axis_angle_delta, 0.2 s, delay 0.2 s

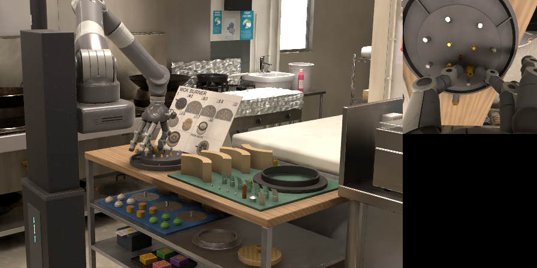R 452 299 73, -6 -1 -100, -98 -21 6, 22, tips 0 -25 176, 30 106 172, 0 20 176, -30 100 174. Camera -743 -1751 632, 56 80 -21, 82 -57 1

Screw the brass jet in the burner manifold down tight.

position: -0.1 -0.1 0.3; rotation: 0.01 -0.02 1.00 45.0; gripper: 2.4; thumb: 0.0 0.0 0.0; index: 0.0 1.1 -0.8; middle: 0.0 0.2 0.1; ring: 0.0 1.6 -1.0
